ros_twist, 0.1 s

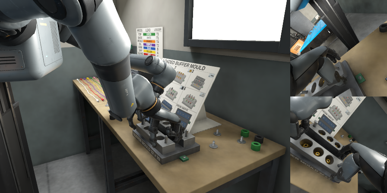R 479 -140 62, 0 -3 -100, 95 31 -1, 62, tips 17 7 123, 27 85 125, 6 86 125, -13 41 61. L 423 20 58, 1 -4 -100, 95 32 0, 63, tips 16 -6 124, 27 -86 125, 6 -86 125, -13 -40 63. Base. Camera 331 -725 409, 14 94 -30, 99 -15 -3

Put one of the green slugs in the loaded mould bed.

right_twist: {linear: {x: 0.012, y: -0.100, z: 0.104}, angular: {x: 0.00, y: 0.00, z: -0.18}}
right_gripper: {position: 0.062}
right_thumb: {thumb_x: 0.000, thumb_y: 0.000, thumb_z: 0.000}
right_index: {index_x: 0.000, index_y: 0.000, index_z: 0.000}
right_middle: {middle_x: 0.000, middle_y: 0.000, middle_z: 0.000}
right_ring: {ring_x: 0.000, ring_y: 0.000, ring_z: 0.000}
left_twist: {linear: {x: -0.019, y: 0.059, z: 0.080}, angular: {x: 0.00, y: 0.00, z: 0.61}}
left_gripper: {position: 0.061}
left_thumb: {thumb_x: 0.000, thumb_y: -0.011, thumb_z: 0.000}
left_index: {index_x: 0.000, index_y: 0.000, index_z: 0.000}
left_middle: {middle_x: 0.000, middle_y: 0.000, middle_z: 0.000}
left_ring: {ring_x: 0.000, ring_y: 0.000, ring_z: 0.000}
cmd_vel: {linear: {x: 0.000, y: 0.000}, angular: {z: 0.00}}
